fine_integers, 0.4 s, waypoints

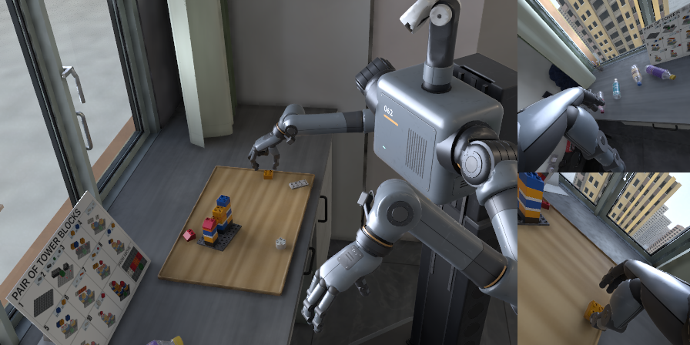R 235 -624 64, 2 0 -100, 85 -53 2, 48, tips 17 14 123, 26 79 125, 6 79 125, -13 40 66. L 511 326 424, 0 0 -100, -100 0 0, 96, tips 17 13 122, 29 -106 123, 6 -107 125, -18 -107 121. Base. Camera 899 954 1240, -31 -76 -58, -91 42 -7
23477,-62378,6392,27359,15224,258,4815,1690,1432,12344,2644,7873,12477,560,7920,12500,-1309,4003,6647,51118,32558,42393,22204,-22201,-2,9600,1693,1270,12194,2906,-10600,12348,560,-10691,12459,-1799,-10702,12099,0,0,0

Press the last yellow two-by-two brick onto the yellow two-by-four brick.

22498,-63186,5561,27268,15385,217,4837,1708,1354,12340,2678,7875,12475,560,7999,12499,-1315,4002,6657,51138,32588,42373,22207,-22202,-8,9600,1693,1270,12194,2906,-10600,12348,560,-10691,12459,-1799,-10702,12099,7,-1,4
